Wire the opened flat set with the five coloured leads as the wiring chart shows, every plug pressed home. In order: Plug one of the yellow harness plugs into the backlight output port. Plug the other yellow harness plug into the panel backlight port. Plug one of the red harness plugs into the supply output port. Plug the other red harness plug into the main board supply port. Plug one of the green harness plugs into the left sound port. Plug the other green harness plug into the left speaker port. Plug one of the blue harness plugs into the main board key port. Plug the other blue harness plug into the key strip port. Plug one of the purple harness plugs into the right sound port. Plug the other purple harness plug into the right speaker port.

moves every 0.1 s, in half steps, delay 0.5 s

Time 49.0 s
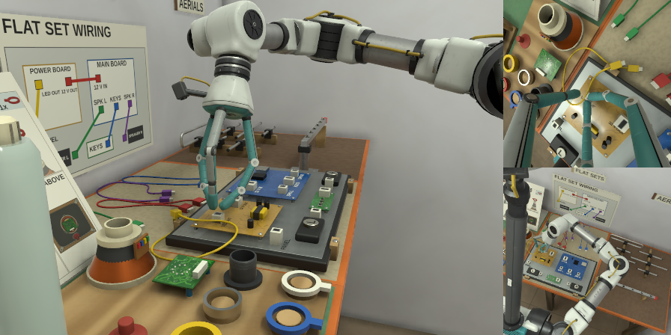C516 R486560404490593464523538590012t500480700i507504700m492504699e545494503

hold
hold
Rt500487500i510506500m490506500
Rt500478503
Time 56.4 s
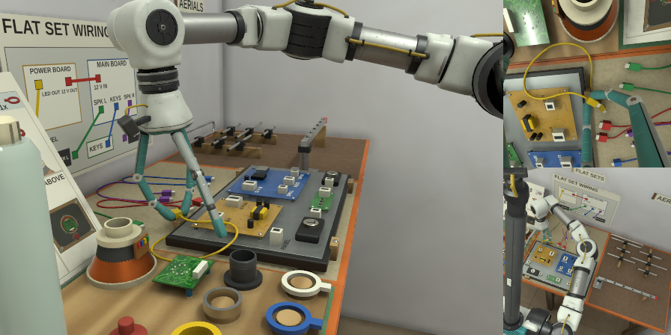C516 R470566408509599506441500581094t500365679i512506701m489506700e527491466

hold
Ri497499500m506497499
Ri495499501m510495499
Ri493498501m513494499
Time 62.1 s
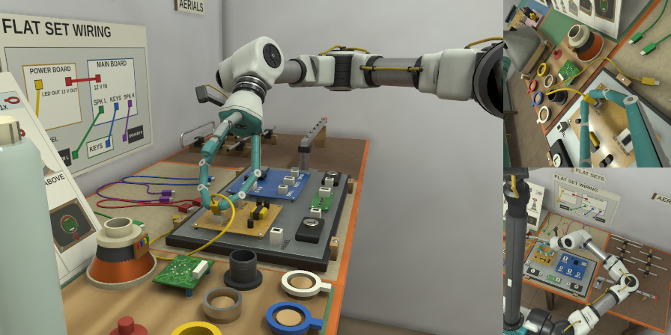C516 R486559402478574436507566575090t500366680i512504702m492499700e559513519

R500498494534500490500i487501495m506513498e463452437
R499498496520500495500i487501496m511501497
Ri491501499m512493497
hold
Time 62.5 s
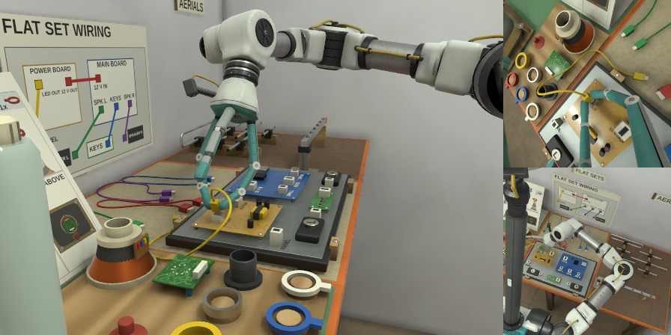C516 R486560403485589457511545589092t500366680i512505701m490502700e549499509

hold
Ri512507505
Ri518512506
Ri518514506
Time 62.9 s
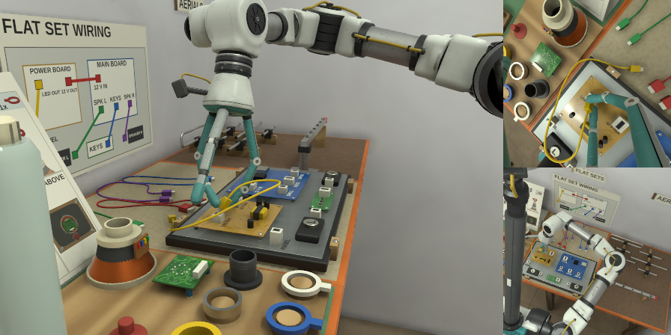C516 R486560403489596473514528595094t500366680i502502696m490521700e542490498

Ri504504501
Ri494496498
Ri491494497
Ri493495498
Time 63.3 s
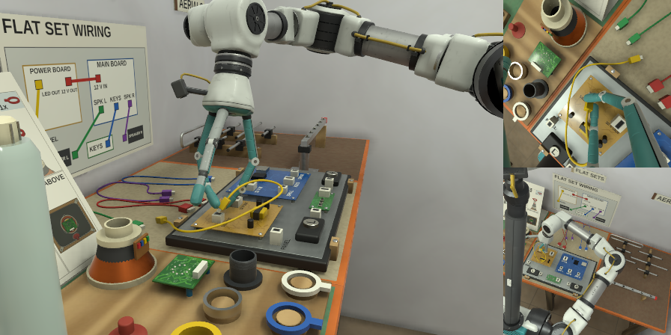C516 R486560404489596474514527595093t500366680i507502699m496517698e542489497

hold
hold
hold
hold
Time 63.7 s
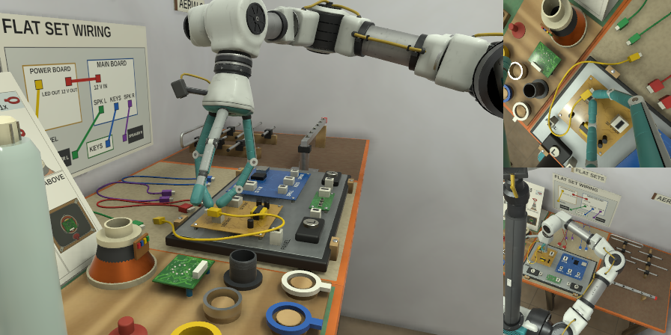C516 R486560404489596474514527595095t500366680i513508701m500512697e542489497

hold
hold
hold
hold
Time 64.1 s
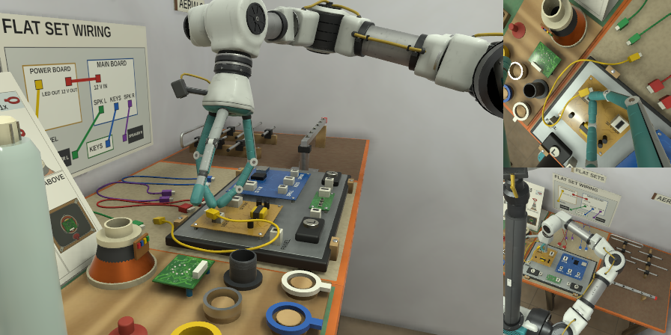C516 R486560404489596474514527595091t500366680i509505700m500512697e542489497

hold
hold
hold
hold
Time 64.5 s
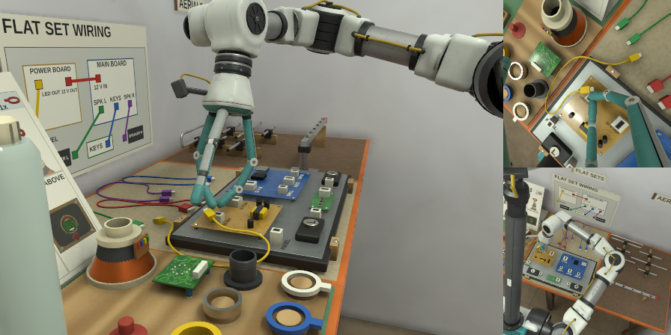C516 R486560404489596474514527595091t500366680i509505700m500512697e542489497

hold
hold
hold
Rt500496497i509505499m483498502
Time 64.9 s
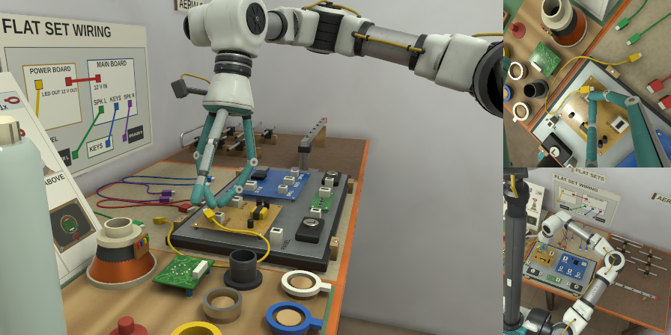C516 R486560404489596474514527595091t500366680i509505700m500512697e542489497

Ri509505499
Ri507504500m488499502
hold
hold
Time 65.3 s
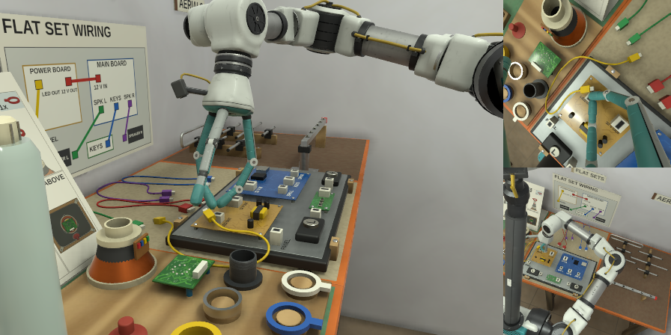C516 R486560404489596474514527595091t500366680i509505700m500512697e542489497

hold
hold
hold
hold
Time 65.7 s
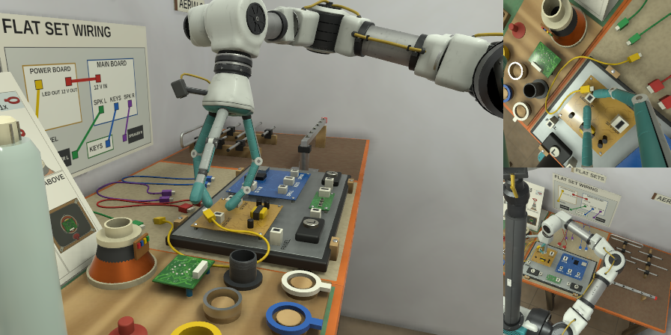C516 R486560404489596474514527595105t500362677i517510699m483510700e542489497

R500464498
R496428499502496500500
R480400505508478502500
R460396510515456504500
R438418517520440503500
R422442523522432504500
R414470527522428504500
R412492529522426504500
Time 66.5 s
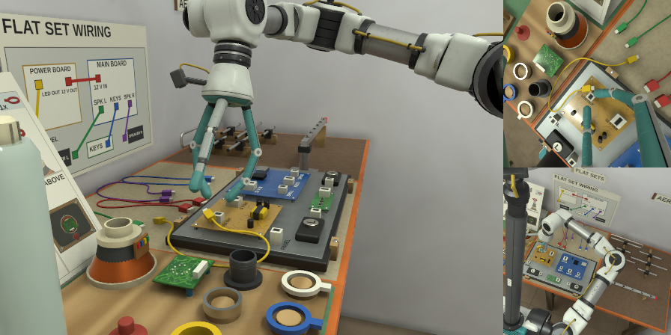C516 R486554404490596474513527595106t500362677i517510699m483510700e542487497

R416518528522426502500
R424542524521426499500
R445576515519430499500
R467602506515436498500
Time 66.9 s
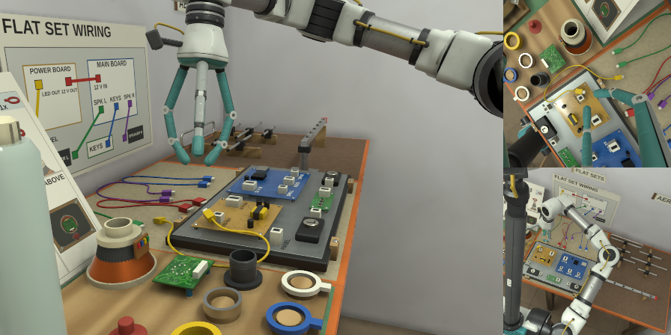C516 R477542407495598481483517597106t500362677i517510699m483510700e539482489

R487614501511454499500e475552475
R499604498506474500500
R503572497
hold
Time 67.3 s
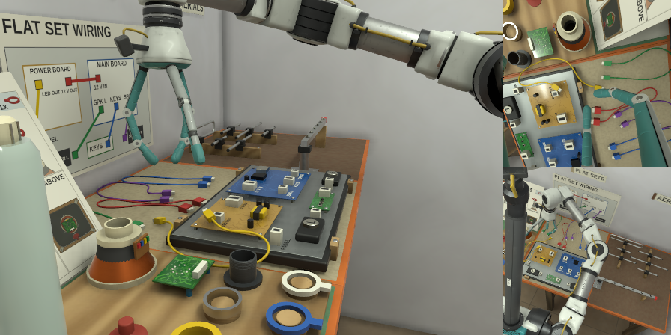C516 R464545413500600491446508584106t500362677i517510699m483510700e532484477

R503514497
hold
hold
hold
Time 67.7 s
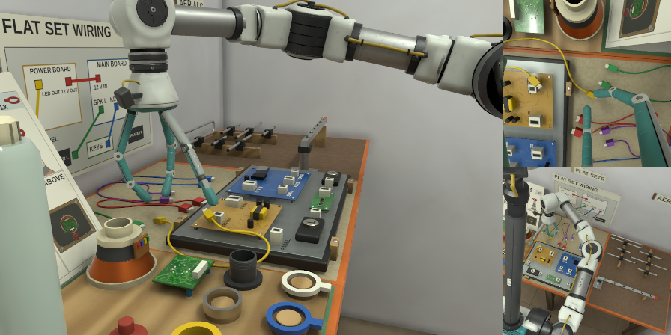C516 R461562414503600497427504568106t500362677i517510699m483510700e529492472

R501512502499502498500
R502524507497502495500
R502532507
R503532503
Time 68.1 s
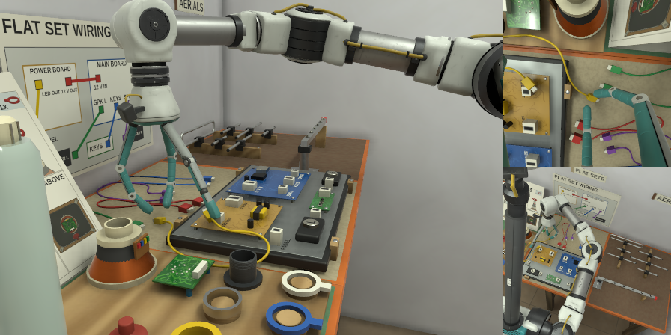C516 R461566413503600498427504568106t500362677i517510699m483510700e528494472

R502522499
R503514497
hold
hold
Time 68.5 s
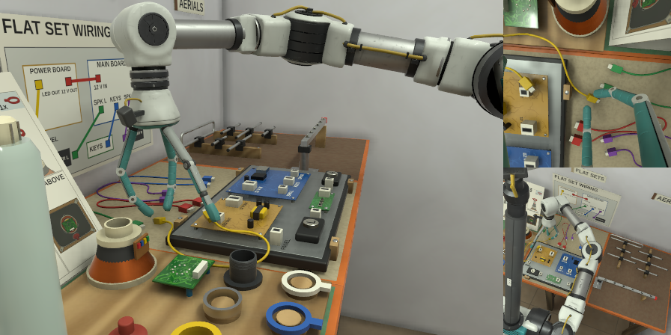C516 R461568414504600497427505568106t500362677i517510699m483510700e528495473

hold
R500500498
hold
hold
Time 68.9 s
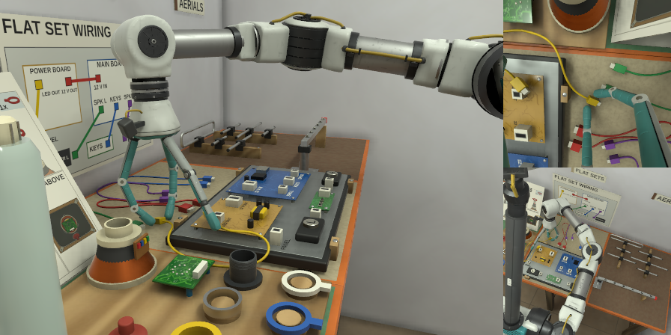C516 R462572414505600496427506568106t500362677i517510699m483510700e528497473

Ri492496501m509495500
hold
Ri492496500m507496500
Ri493496498m505497499
Ri489495497m509497498
Ri486494496m512497497
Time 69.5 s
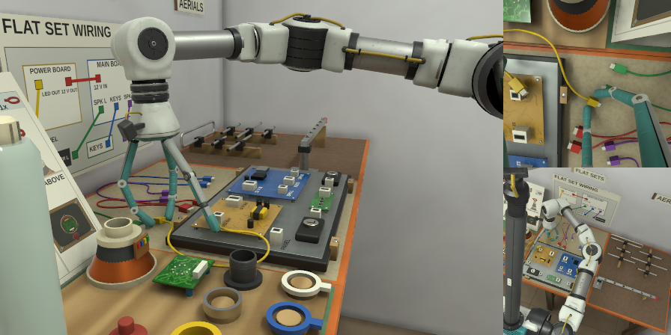C516 R461572414505600496427506569105t500362677i517510699m483510700e528498473

Ri484495495m515497495
Ri483497494m517498494
Ri482499494m519500494
hold
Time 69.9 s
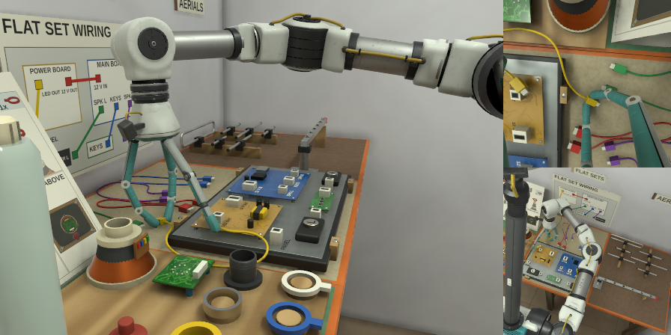C516 R461572414505600496427506569095t500362677i511505701m489504701e528498473

hold
hold
R502498499
hold
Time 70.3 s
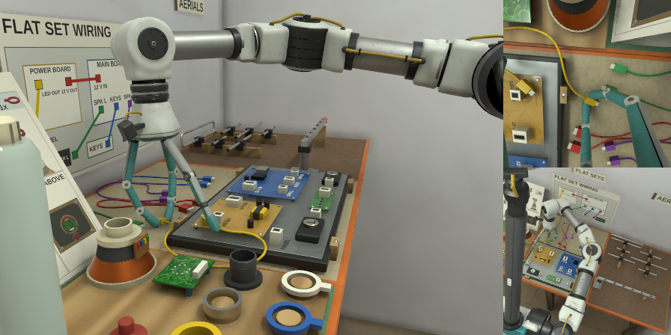C516 R461572414505600496427506569094t500362677i510503701m489503700e528498473

R502498499498500500500
R502484499498502500500
R502466499496504501500
R504450499491516504500
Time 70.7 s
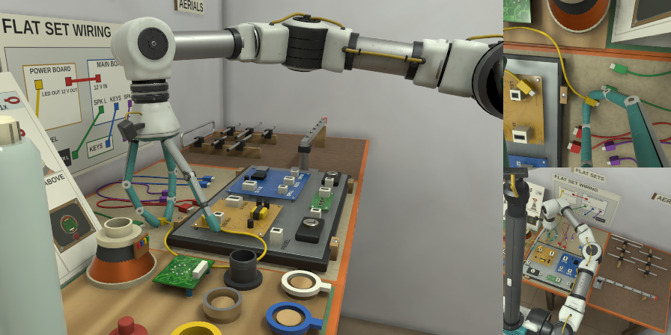C516 R461572414505600496427506568094t500362677i510504701m490504700e528498473

R508440500482528506500
R515442500474538506500
R519446499468544504500
R524454494467544502500
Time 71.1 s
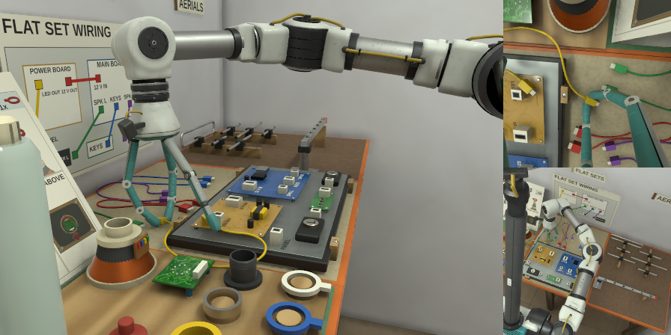C516 R462572414505600495428507569094t500362677i510504701m490504700e528498474

R529460493465546501500
R534468490465544499500
R538472489464544497500
R540480488462544494500
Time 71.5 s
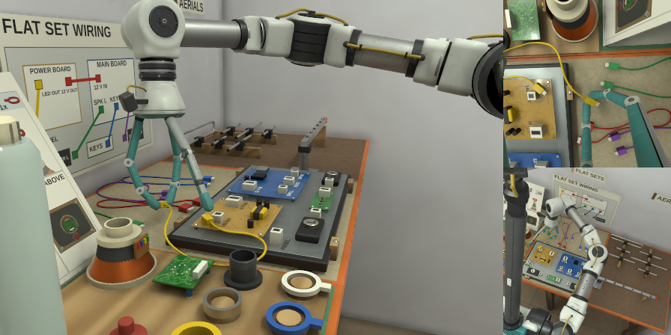C516 R463563414501599485438512578094t500362677i510504701m490504700e531495479

R540484488462542494500e549534573
R541488486461542492500
R543490484459540490500
R543492484460540488500
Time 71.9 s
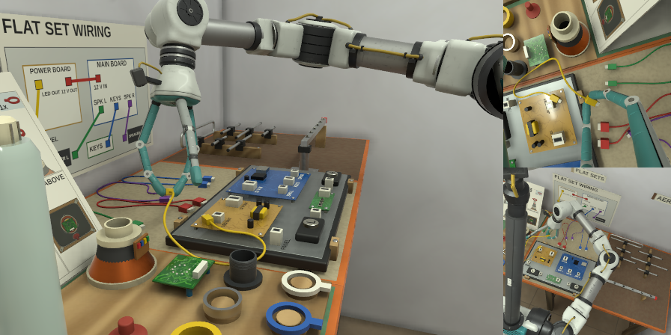C516 R466557412494594468458527587094t500362677i510504701m490505701e537497492

R545494485458538487500
R548496483458536485500
R550498482456536485500
R549506480459532483500
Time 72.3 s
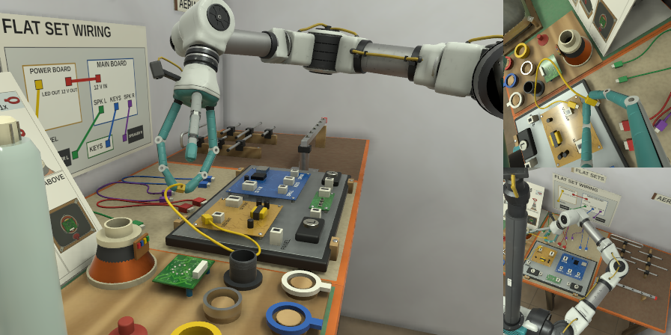C516 R472554409487586451480546587094t500362677i510504701m490505701e544501504

R549516480461530484500
R537518483471520486500
R523512490482512491500
hold
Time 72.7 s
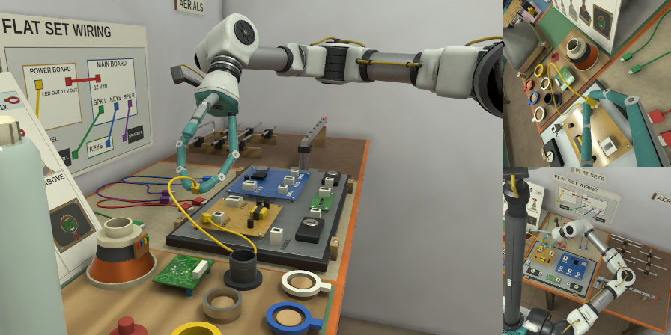C516 R478553406481575436501565576094t500362677i510504701m490505701e553509514

hold
hold
hold
hold
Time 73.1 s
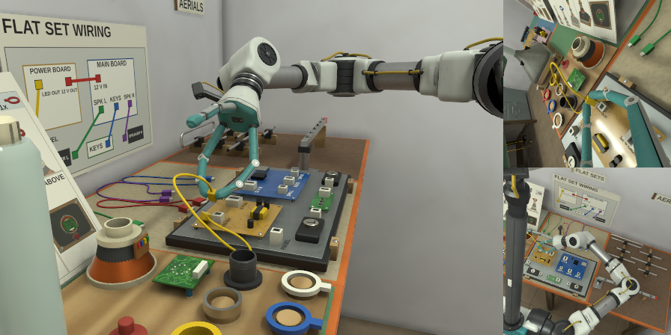C516 R485554402476563426518577561094t500362677i510504701m490505701e561517520

hold
R500500498
hold
hold
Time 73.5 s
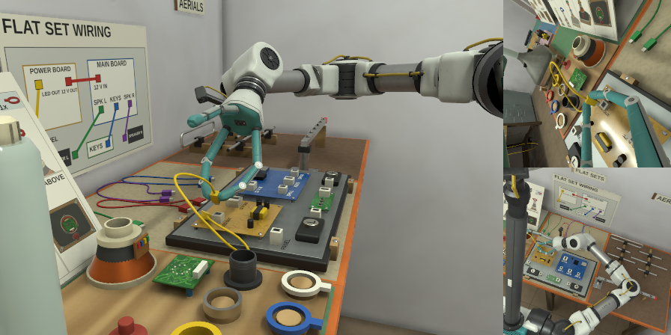C516 R486555402476562425520579558094t500362677i510504701m490505701e563519521

R500500498
hold
hold
hold
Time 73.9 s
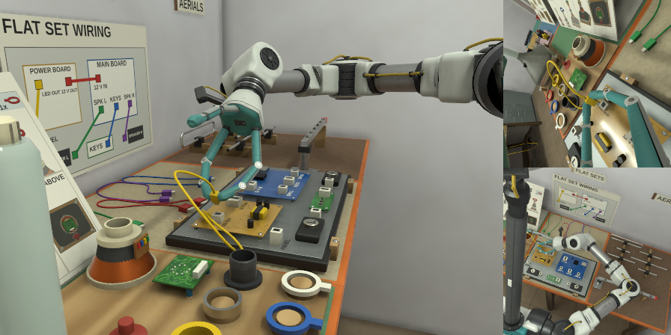C516 R486555402476562425519579559094t500362677i510504701m490505701e563519521

hold
hold
hold
hold
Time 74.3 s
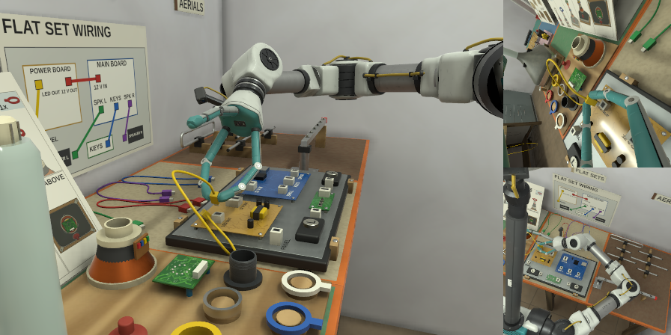C516 R485555402476562425519579559094t500362677i510504701m490505701e563519521

hold
hold
hold
hold
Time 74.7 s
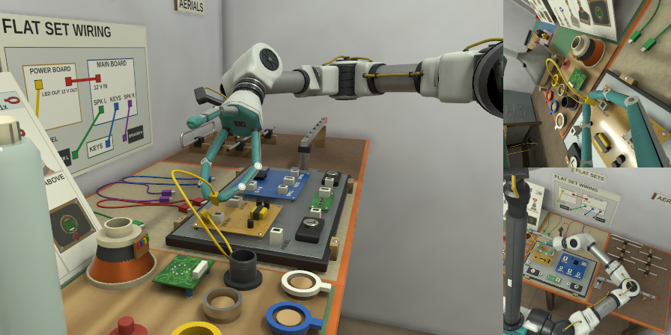C516 R485555402476562425519579559094t500362677i510504701m490505701e563519521

hold
hold
hold
hold
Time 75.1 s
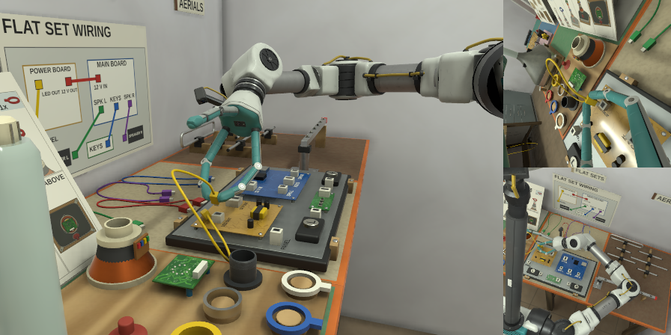C516 R485555402476562425519579559094t500362677i510504701m490505701e563519521

hold
hold
hold
hold
